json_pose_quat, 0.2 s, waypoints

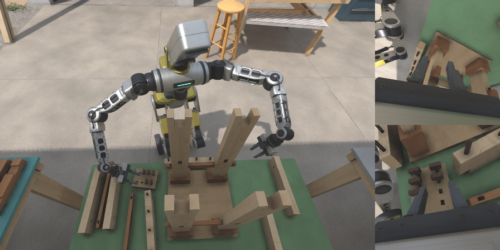R 369 -375 106, 30 68 -67, 91 -41 0, 44. L 486 306 290, -9 -41 -91, 100 -4 -8, 39. Base. Camera 793 -221 1194, -54 20 -82, 31 95 3
{"right": {"position": [0.369, -0.375, 0.106], "rotation": [0.223, -0.768, -0.494, -0.341], "gripper": 0.044}, "left": {"position": [0.486, 0.306, 0.290], "rotation": [0.118, 0.698, 0.682, -0.182], "gripper": 0.039}, "base": [0.000, 0.000, 0.000]}

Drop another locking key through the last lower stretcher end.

{"right": {"position": [0.370, -0.374, 0.105], "rotation": [0.224, -0.766, -0.496, -0.343]}, "left": {"position": [0.487, 0.305, 0.290]}}
